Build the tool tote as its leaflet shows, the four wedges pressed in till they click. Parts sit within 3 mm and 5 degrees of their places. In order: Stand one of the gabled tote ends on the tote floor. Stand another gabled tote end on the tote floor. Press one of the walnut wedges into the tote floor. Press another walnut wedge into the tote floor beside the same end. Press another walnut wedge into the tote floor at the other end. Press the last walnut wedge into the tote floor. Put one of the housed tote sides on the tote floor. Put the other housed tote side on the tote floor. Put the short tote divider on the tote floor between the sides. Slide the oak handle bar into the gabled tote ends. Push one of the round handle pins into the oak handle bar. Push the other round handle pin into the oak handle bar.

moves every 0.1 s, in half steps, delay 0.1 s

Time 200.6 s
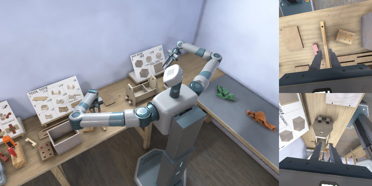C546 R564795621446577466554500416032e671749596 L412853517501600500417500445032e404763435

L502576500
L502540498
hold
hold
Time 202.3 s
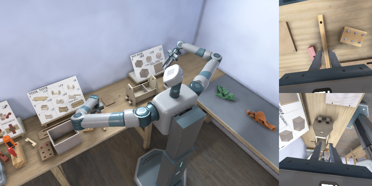C546 R564795621446577466554500416032e671749596 L411868518500600500417500445032e405771439

L502522498
L500514498
L500508498
L500504498500500500468
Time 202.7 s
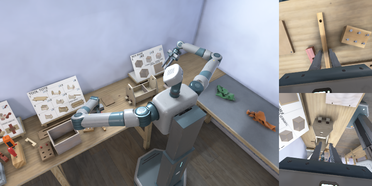C546 R564795621446577466554500416032e671748596 L411873519500600500417500445032e405772440

hold
hold
hold
R492500494500500500506 L502494500
R453506474 L502476500
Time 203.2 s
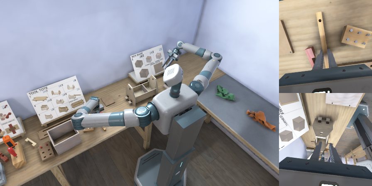C546 R564795621446577466554500416032e671748596 L411873519500600500417500445017e405772440

R407512451502500498500 L502450500
R370516433503500497500e416484548 L500406498500502502500
R354518424503500495500e403476551 L500370498
R351518423e391476551 L500346498500504500500
